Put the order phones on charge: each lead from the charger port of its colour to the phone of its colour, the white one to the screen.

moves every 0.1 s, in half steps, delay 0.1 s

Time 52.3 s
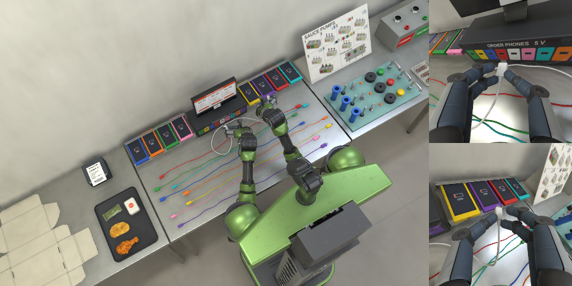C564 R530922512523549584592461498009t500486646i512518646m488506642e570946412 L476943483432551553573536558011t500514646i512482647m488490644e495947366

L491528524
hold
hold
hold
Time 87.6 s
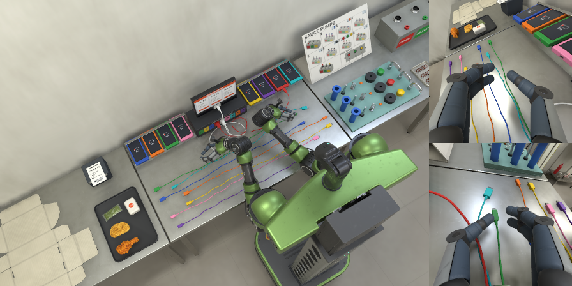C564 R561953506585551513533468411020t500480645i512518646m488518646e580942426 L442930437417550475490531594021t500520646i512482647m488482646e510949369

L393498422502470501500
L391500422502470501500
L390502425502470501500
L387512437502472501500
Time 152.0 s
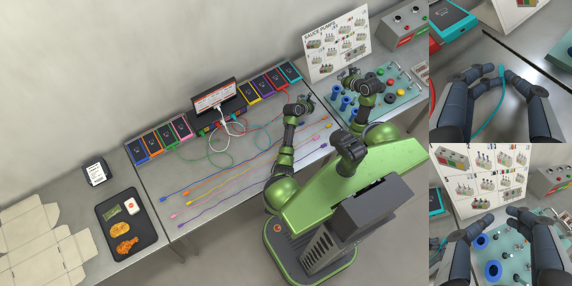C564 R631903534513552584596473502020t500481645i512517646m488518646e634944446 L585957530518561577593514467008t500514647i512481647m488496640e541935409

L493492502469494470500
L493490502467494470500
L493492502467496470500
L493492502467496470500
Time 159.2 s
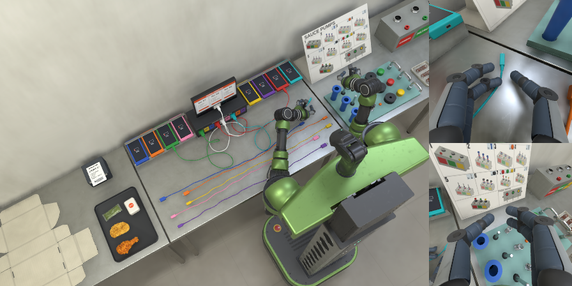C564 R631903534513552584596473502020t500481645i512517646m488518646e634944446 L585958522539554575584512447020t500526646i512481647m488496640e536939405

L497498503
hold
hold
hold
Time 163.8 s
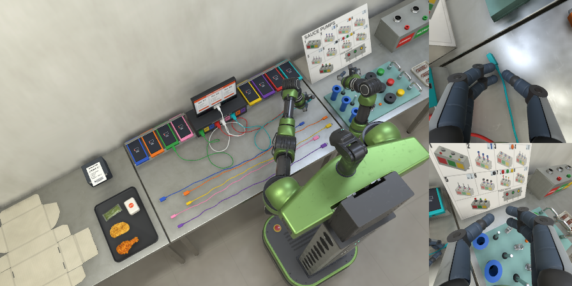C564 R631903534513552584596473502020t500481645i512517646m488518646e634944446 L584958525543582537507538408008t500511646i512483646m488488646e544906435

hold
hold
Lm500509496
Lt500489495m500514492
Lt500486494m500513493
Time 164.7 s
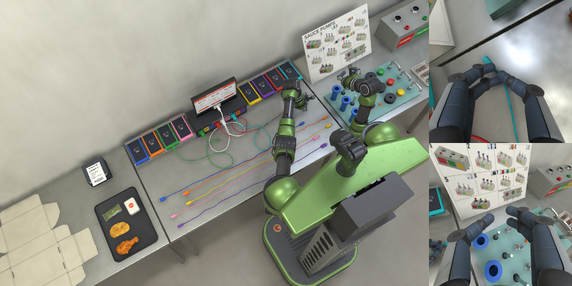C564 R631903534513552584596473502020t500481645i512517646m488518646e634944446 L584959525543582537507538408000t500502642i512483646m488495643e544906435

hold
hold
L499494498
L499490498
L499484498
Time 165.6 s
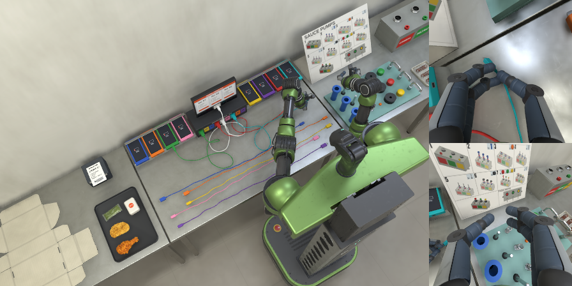C564 R631903534513552584596473502020t500481645i512517646m488518646e634944446 L584957525543582537507538408000t500502642i512483646m488495643e544906435

hold
L499498498
hold
hold
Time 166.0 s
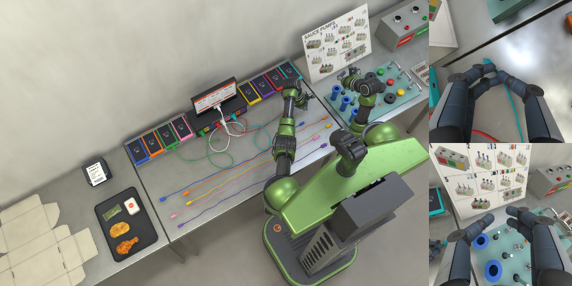C564 R631903534513552584596473502020t500481645i512517646m488518646e634944446 L584956525543582537507538408000t500502642i512483646m488495643e544906435

hold
hold
hold
L501496496492492492500
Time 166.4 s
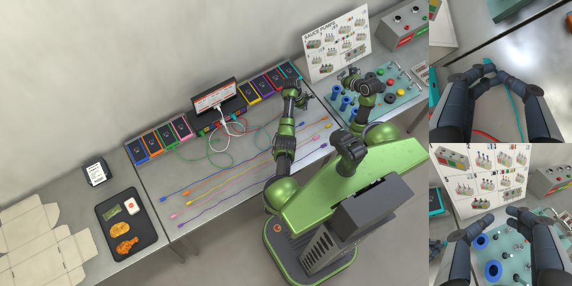C564 R631903534513552584596473502020t500481645i512517646m488518646e634944446 L584956525543582537507538408000t500502642i512483646m488495643e544906435

L504494495483484481500
L504494495478478473500
L504494493477476471500
L502496492477474471500
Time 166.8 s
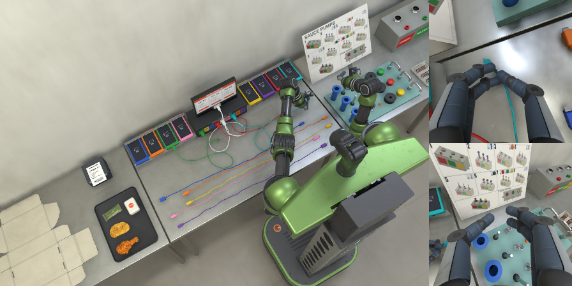C564 R631903534513552584596473502020t500481645i512517646m488518646e634944446 L585956525549581534520527406000t500502642i512483646m488495643e542904437

L502496492477474471500
L504496493480474469500
L504496493481474470500
L502498492482474468500
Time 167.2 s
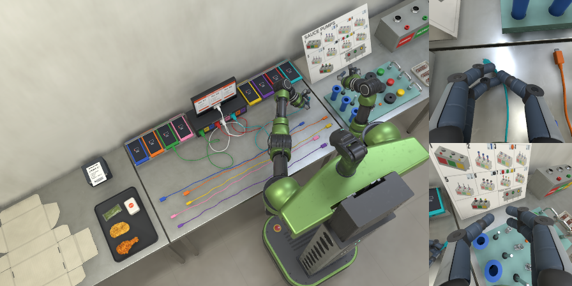C564 R631903534513552584596473502020t500481645i512517646m488518646e634944446 L586955524557576531538509408000t500502642i512483646m488495643e538905437

L502496492482474468500
L502498492483474466500
L504498493485474467500
L505500491485472467500
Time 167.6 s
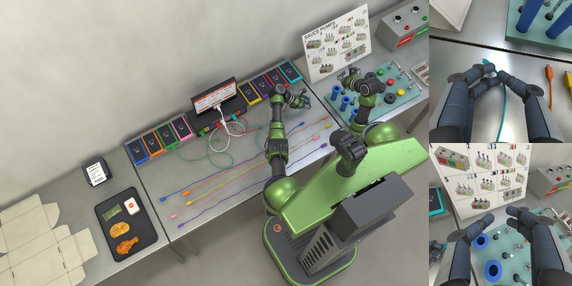C564 R631903534513552584596473502020t500481645i512517646m488518646e634944446 L587955523566567533552490415000t500502642i512483646m488495643e535910434

L505500491486472467500
L503500490486472467500
L502500492488472468500
L504500493489470466500
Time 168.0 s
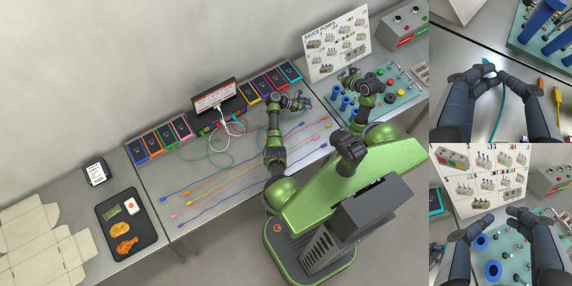C564 R631903534513552584596473502020t500481645i512517646m488518646e634944446 L588955522572557540562471427000t500502642i512483646m488495643e533919428

L505500491490472468500
L502500492492480477500
hold
hold
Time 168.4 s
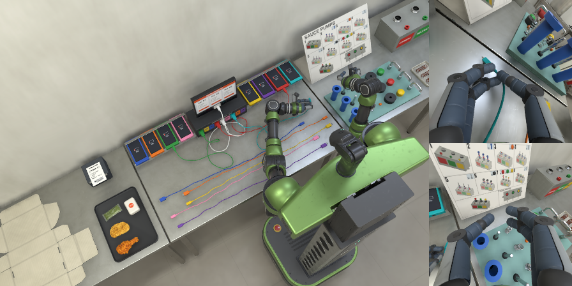C564 R631903534513552584596473502020t500481645i512517646m488518646e634944446 L588955522574547547566456439000t500502642i512483646m488495643e532927420

hold
hold
L501498496501500502500
L503498497504502516500
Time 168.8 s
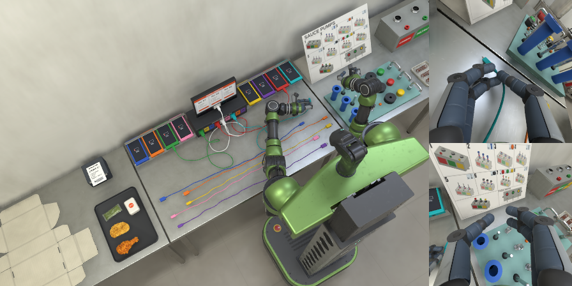C564 R631903534513552584596473502020t500481645i512517646m488518646e634944446 L588955522574547548566456440000t500502642i512483646m488495643e532928420

L505498497506502531500
L505498497507504541500
L504500495508504546500
L504500495508502546500
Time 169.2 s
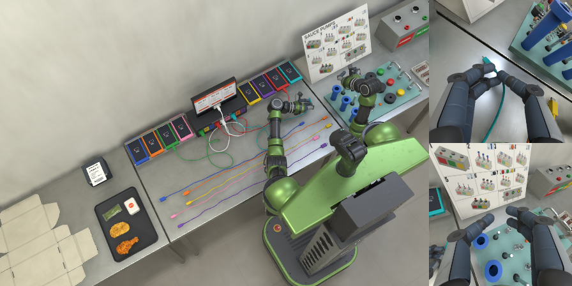C564 R631903534513552584596473502020t500481645i512517646m488518646e634944446 L589956522566558548572471437000t500502642i512483646m488495643e533928419

L505500495508502546500
L505500497508502546500
L505500497508504546500
L505500495506504545500
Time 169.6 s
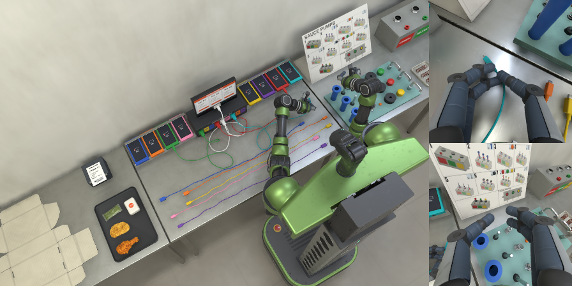C564 R631903534513552584596473502020t500481645i512517646m488518646e634944446 L590957521548571551576495435000t500502642i512483646m488495643e537928419

L505500495506502545500
L505502495507502548500
L505502495507502548500
L507502496508504546500
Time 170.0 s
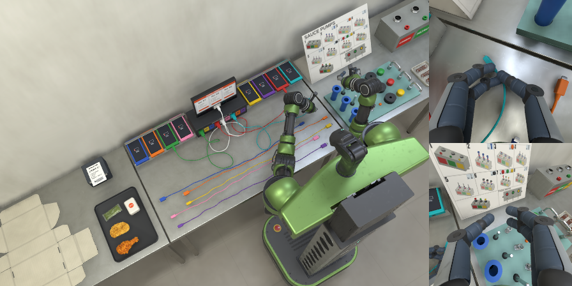C564 R631903534513552584596473502020t500481645i512517646m488518646e634944446 L590957521527580553573519434000t500502642i512483646m488495643e543926420

L505500495506504543500
L503500497504502530500
hold
hold
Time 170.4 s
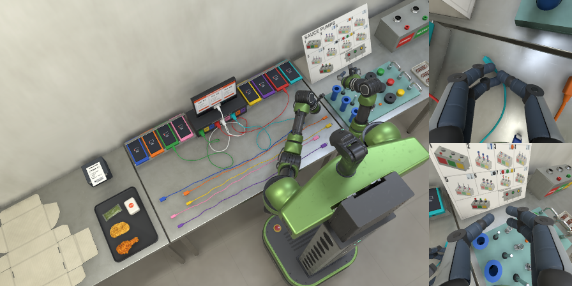C564 R632903534513552584596473502020t500481645i512517646m488518646e634944446 L591958521510582556565537434000t500502642i512483646m488495643e549924420

hold
Lt500509502i500503500m500489504
Lt500522503i500499500m500483505
Lt500524503m500482505
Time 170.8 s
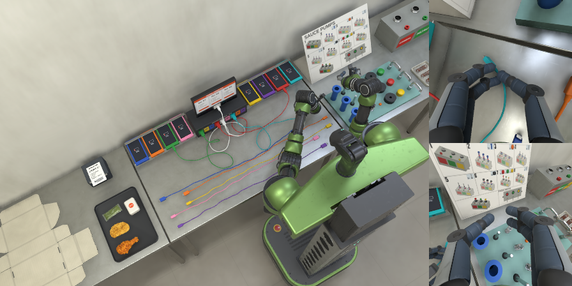C564 R631903534513552584596473502020t500481645i512517646m488518646e634944446 L591958521509582556565538434000t500505643i512484646m488492644e550924420

Lt500513502m500491502
Lt500505501m500499500
hold
Lt500502501
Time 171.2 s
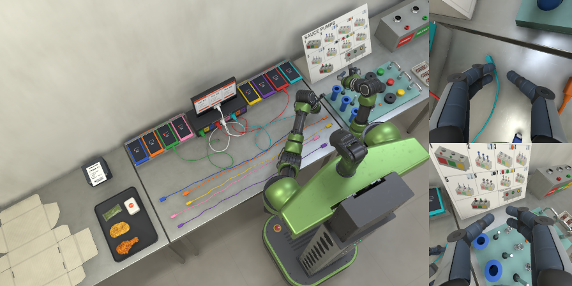C564 R631903534513552584596473502020t500481645i512517646m488518646e634944446 L591957521509582556565538434021t500519645i512482646m488480647e550924421

hold
Lt500502502
hold
Lt500503502
L501498498504494499500
L501492498507488498500
L501486498511482497500
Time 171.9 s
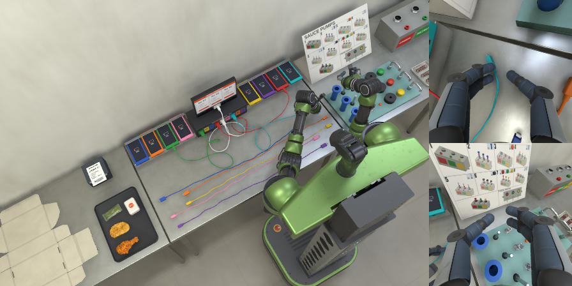C564 R631903534513552584596473502020t500481645i512517646m488518646e634944446 L591957521508582557566538436021t500519646i512482646m488481647e550924420

L500480500514478496500
L500482500516472494500t500499499
L502488501519468493500
L502496501519466491500t500498499
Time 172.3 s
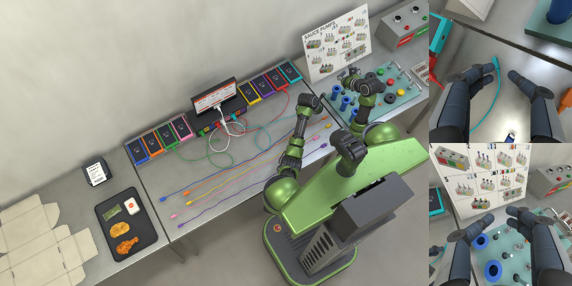C564 R632903534513552584596473502020t500481645i512517646m488518646e634944446 L591954521502577564576541449023t500521646i512482646m488481647e550927417

L502498501521464491500
L502498501521464491500
L502498501522464489500
L502498501522464489500
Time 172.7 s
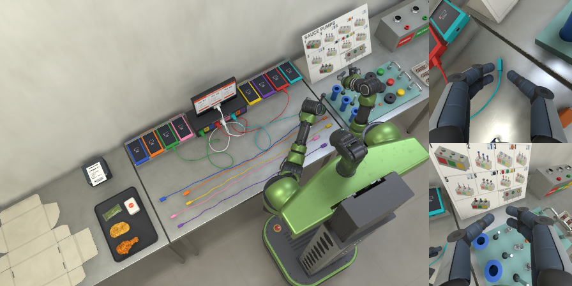C564 R631903534513552584596473502020t500481645i512517646m488518646e634944446 L591954522491569572587541472021t500520646i512482646m488481647e551932410

L501498502521462491500
L503498503521462491500
L501498502521462491500
L501498502521464491500
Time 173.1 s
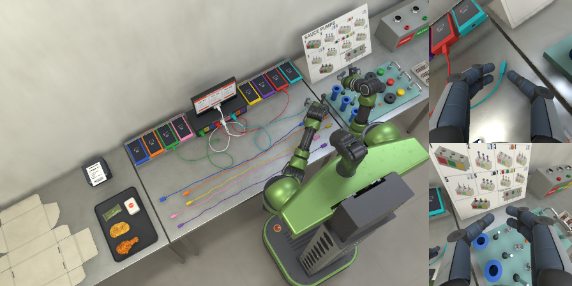C564 R631903534513552584596473502020t500481645i512517646m488518646e634944446 L591954523477560576592538498021t500520646i512482646m488481647e552935406

L501496502521466493500
L504498501518470495500
L502498501514478496500
L502498501509486496500
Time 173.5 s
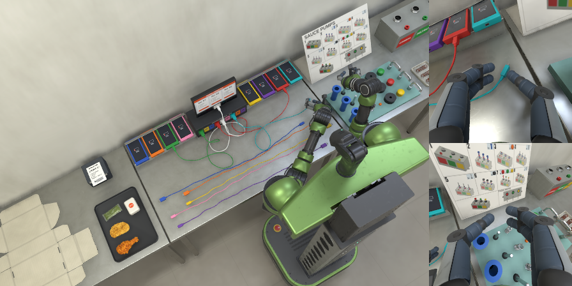C564 R631903534513552584596473502020t500481645i512517646m488518646e634944446 L591954524464553577592533521021t500520646i512482646m488481647e555936403

hold
L499498498
hold
hold
L496500499500508500500
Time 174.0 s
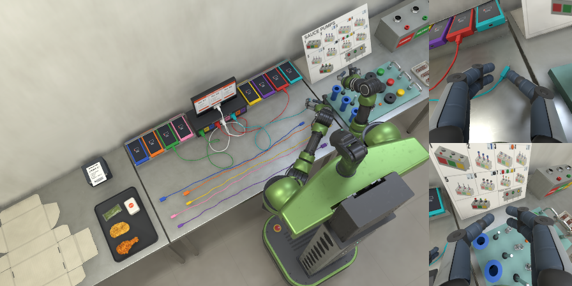C564 R631903534513552584596473502020t500481645i512517646m488518646e634944446 L591954524461551577591531526021t500520646i512482646m488481647e556936403

L493502502500516500500
L491504504500524500500
L491506504500526500500
L491506504500528500500
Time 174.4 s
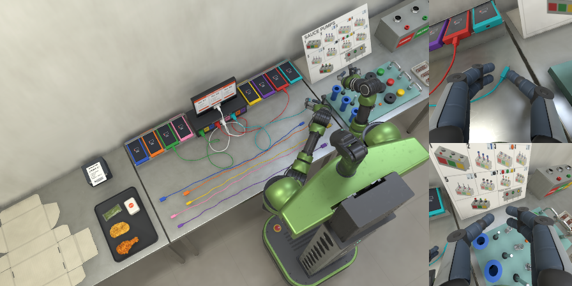C564 R632903534513552584596473502020t500481645i512517646m488518646e634944446 L590954525467551579593531518021t500520646i512482646m488481647e554937402

L490508506500526500500
L493516502500520500500
L496524501
L498520499
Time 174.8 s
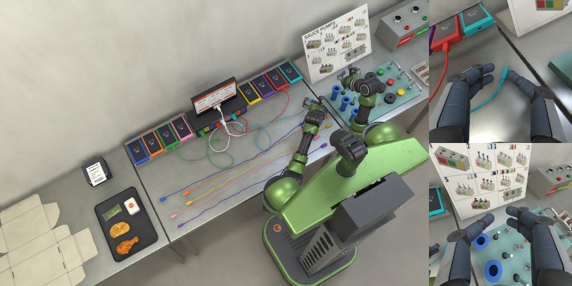C564 R631903534513552584596473502020t500481645i512517646m488518646e634944446 L589956526480551583595532504021t500520646i512482646m488481647e550939401

hold
hold
hold
L496498499
L494496498500500500500t500501500
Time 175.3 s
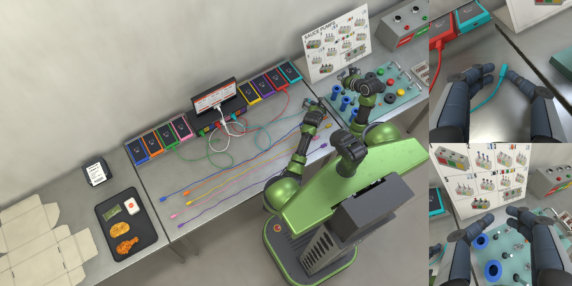C564 R632903534513552584596473502020t500481645i512517646m488518646e634944446 L589958526481551584595531502021t500519645i512482646m488481647e549939401

L494498498
L497500497
L499502498
hold
hold
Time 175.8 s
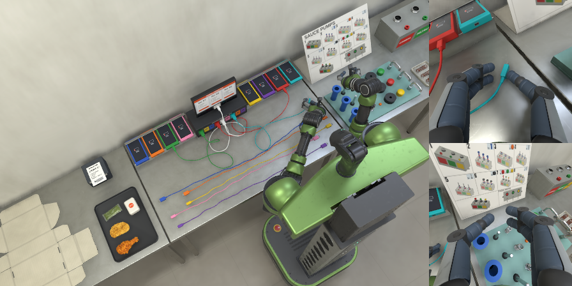C564 R631903534513552584596473502020t500481645i512517646m488518646e634944446 L589958526481551584595531502021t500519645i512482646m488481647e549939401

Lt500501500m500509500
Lm500527487
Lt500482497m500525488
Lt500481496m500518488
Lm500515487
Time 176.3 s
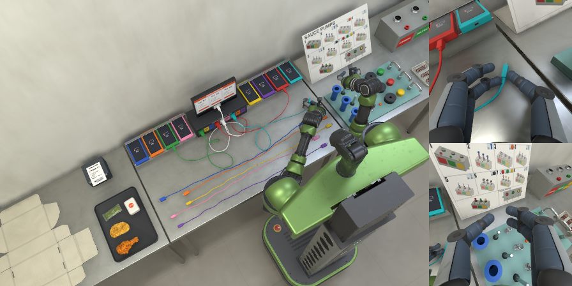C564 R631903534513552584596473502020t500481645i512517646m488518646e634944446 L589958526481551584595531502011t500518645i512482646m488499640e549939401

Lm500522483
Lt500488496
hold
hold
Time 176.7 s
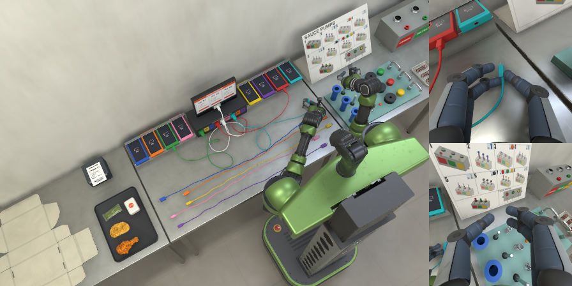C564 R631903534513552584596473502020t500481645i512517646m488518646e634944446 L589959526481551584595531502008t500513646i512482646m488495641e549939401

L499492498
L499486498
L501478498
L501474498
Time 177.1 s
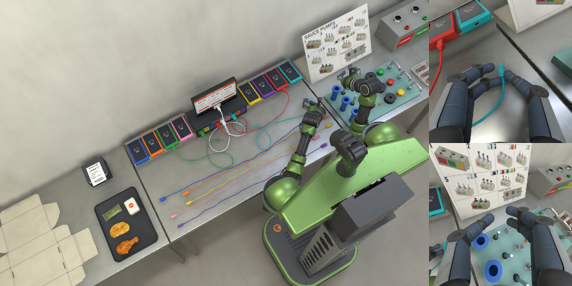C564 R631903534513552584596473502020t500481645i512517646m488518646e634944446 L589958526481551584595531502008t500514646i512482646m488496640e549939401

L501480498
hold
L499494498
hold
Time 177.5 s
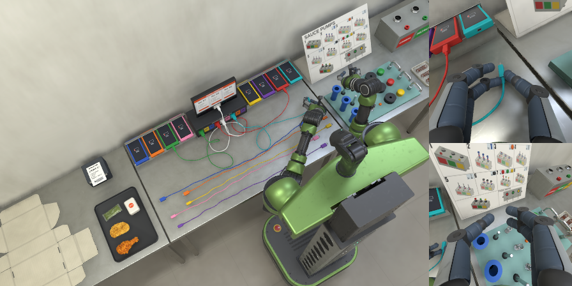C564 R631903534513552584596473502020t500481645i512517646m488518646e634944446 L589955526481551584595531502008t500514646i512482646m488496640e549939401

hold
Lt500489496m500499502
Lt500480491m500492506
Lm500489507
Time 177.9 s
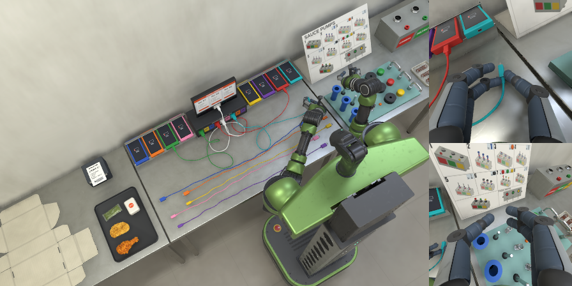C564 R631903534513552584596473502020t500481645i512517646m488518646e634944446 L589955526481551584595531502008t500513646i512482646m488495641e549939401

Lm500492504
Lt500493496m500500501
Lt500497498m500506498
Lm500508498
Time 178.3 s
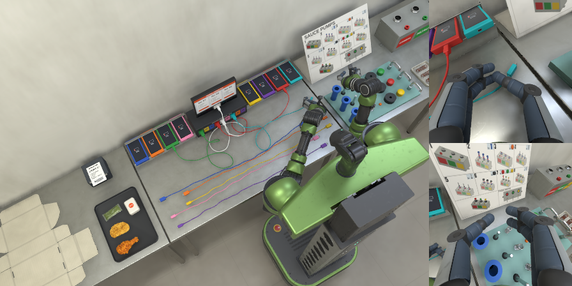C564 R631903534513552584596473502020t500481645i512517646m488518646e634944446 L589955526481551584595531502000t500494638i512482646m488485647e549939401

hold
hold
L501496498t500524508i500502500m500495500
L501492498
L499490498
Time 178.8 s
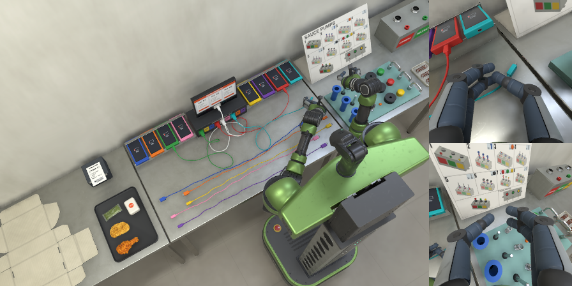C564 R631903534513552584596473502020t500481645i512517646m488518646e634944446 L589955526481551584595531502000t500497638i512482646m488489647e549939401

L499492498
L500496500498506501500
L501498502493512502500m500499500
L503498505490520506500
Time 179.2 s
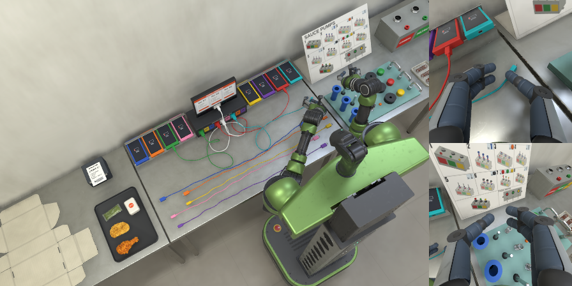C564 R631903534513552584596473502020t500481645i512517646m488518646e634944446 L589954526482552584595532501016t500517645i512484646m488484647e549938402

L505498505488524507500
L507498506486526506500
L507498506485528508500
L507500506483528508500
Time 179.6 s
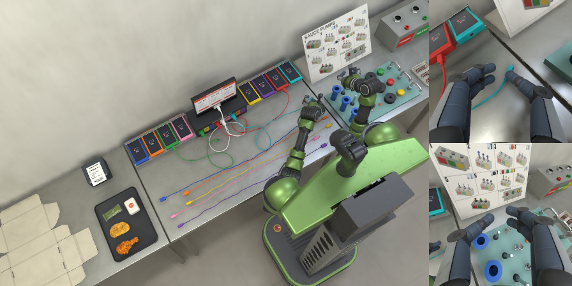C564 R631903534513552584596473502020t500481645i512517646m488518646e634944446 L590954528491557582593535486017t500517645i512484646m488483647e549936406

L507498506486526506500
L505498505488522505500
L503498503491518504500
hold
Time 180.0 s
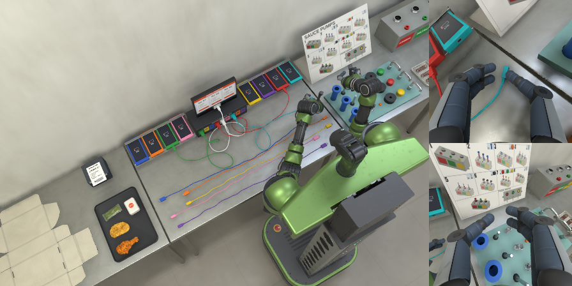C564 R632903534513552584596473502020t500481645i512517646m488518646e634944446 L591954529501564577588537469017t500517645i512484646m488483647e548932411

hold
hold
hold
L500508500499500502500
L500516500
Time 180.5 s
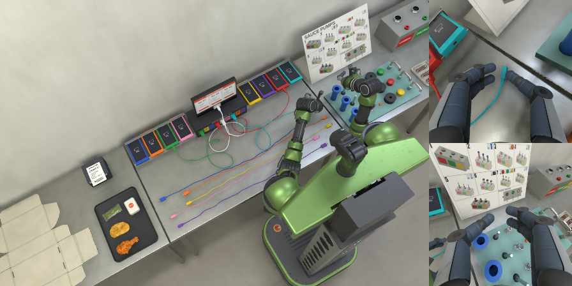C564 R631903534513552584596473502020t500481645i512517646m488518646e634944446 L592954529504566575586537464017t500517645i512484646m488483647e548931413

L500520500
L499516498
L499512498
L499506498
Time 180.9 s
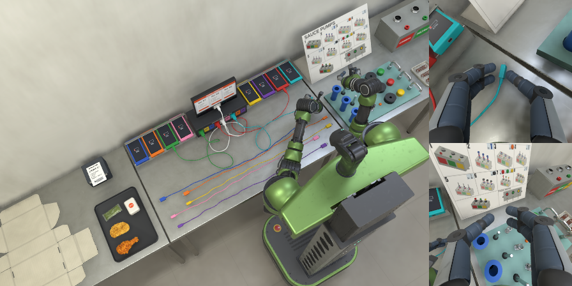C564 R632903534513552584596473502020t500481645i512517646m488518646e634944446 L592958529503566575585537464017t500517645i512484646m488483647e549931413

hold
hold
Lm500509500
Lt500497501m500524488
Lt500479494
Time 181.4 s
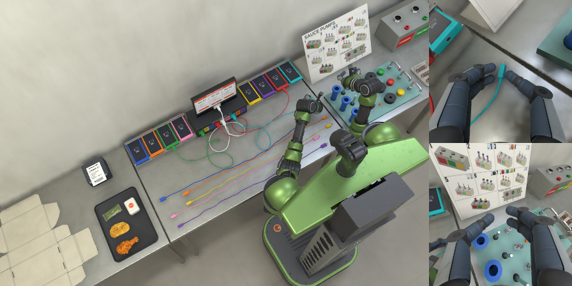C564 R632903534513552584596473502020t500481645i512517646m488518646e634944446 L592958529503566575585537464016t500517645i512484646m488484647e548931413

Lt500480494
Lm500517486
Lm500525482
Lt500490496
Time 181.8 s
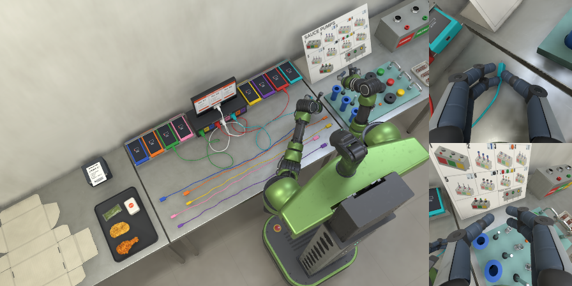C564 R631903534513552584596473502020t500481645i512517646m488518646e634944446 L592958529503566575585537464003t500508644i512484646m488493643e548931413

L501500498
hold
hold
L501496498
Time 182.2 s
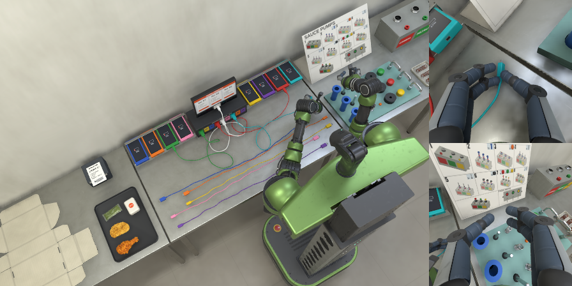C564 R631903534513552584596473502020t500481645i512517646m488518646e634944446 L592958530503566575585537464003t500508644i512484646m488493643e548931413

L501490498
L501484498
L499478498
hold
L499490498
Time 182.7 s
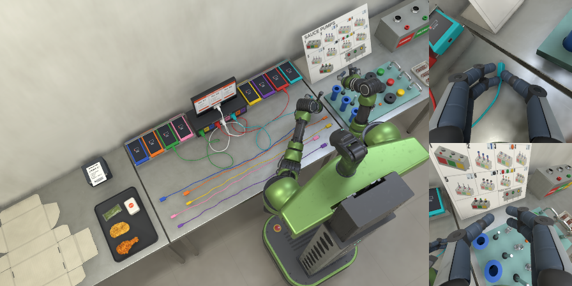C564 R632903534513552584596473502020t500481645i512517646m488518646e634944446 L592957529503566575585537464003t500509645i512484646m488493643e549930413

hold
hold
hold
L496488499500496492500
L493476502500492484500
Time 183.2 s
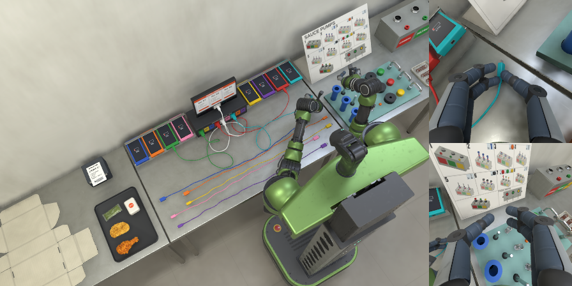C564 R632903534513552584596473502020t500481645i512517646m488518646e634944446 L592956529503566575585537464003t500509645i512484646m488493643e549930413

L491468504501486473500
L488468505501484467500
L488478505500480463500
L488486507500480463500
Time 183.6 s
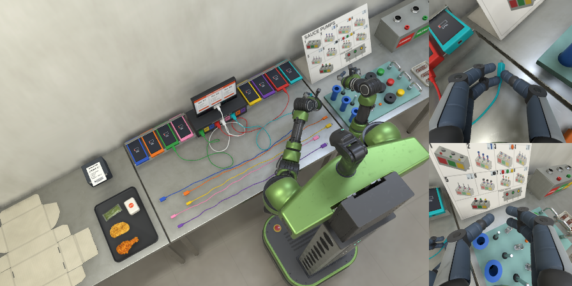C564 R631903534513552584596473502020t500481645i512517646m488518646e634944446 L591951530507565576592525470003t500509645i512484646m488493643e547931413

L487494509503478461500
L487494509503480461500
L488496507503480461500
L486496506501478461500
